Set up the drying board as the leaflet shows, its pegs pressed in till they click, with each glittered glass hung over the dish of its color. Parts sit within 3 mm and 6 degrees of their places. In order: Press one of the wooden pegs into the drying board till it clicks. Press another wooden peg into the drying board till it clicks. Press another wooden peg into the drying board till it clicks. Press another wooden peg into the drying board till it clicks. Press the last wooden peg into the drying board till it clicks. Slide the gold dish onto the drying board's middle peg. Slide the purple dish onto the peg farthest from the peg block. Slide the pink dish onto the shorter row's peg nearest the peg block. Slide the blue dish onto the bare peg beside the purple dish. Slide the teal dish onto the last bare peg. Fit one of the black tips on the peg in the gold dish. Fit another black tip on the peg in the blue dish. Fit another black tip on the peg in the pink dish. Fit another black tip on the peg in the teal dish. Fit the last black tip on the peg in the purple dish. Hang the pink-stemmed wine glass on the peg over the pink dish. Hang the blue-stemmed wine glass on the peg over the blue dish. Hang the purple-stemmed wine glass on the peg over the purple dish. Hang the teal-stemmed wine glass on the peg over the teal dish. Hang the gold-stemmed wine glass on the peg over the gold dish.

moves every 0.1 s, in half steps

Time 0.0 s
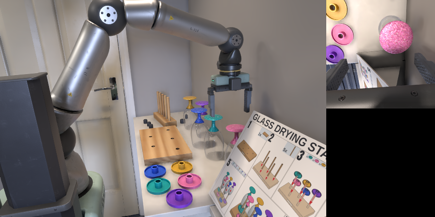C516 R551561431500600500599500517110e466480410

hold
B503500500
B512500500
B524499500
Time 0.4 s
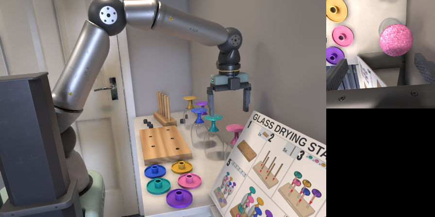C516 R550561434500600500599500517110e465480412

B536499500
B546499500
B554499500
B559499500
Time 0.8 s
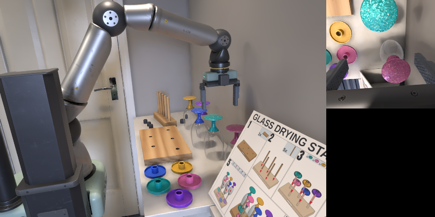C516 R547561456500600500599500517110e463480431

B562498500
B564499500
B562499500
B558498500
